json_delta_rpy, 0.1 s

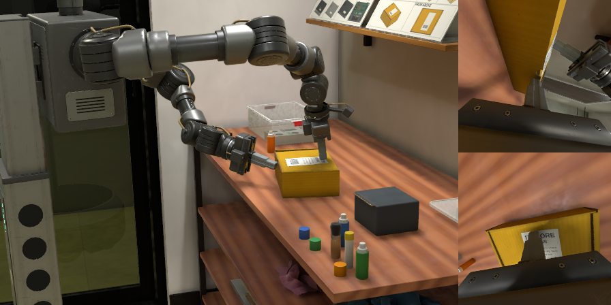R 686 -197 871, 23 17 -96, -36 -90 -24, 0. L 549 -151 849, 60 -76 -24, 15 -19 97, 0. Base. Camera -285 -1863 1406, 37 89 -26, 92 -39 -3

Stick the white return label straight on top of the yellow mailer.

{"right": {"position": {"x": -9.1, "y": 3.3, "z": -0.3}}}
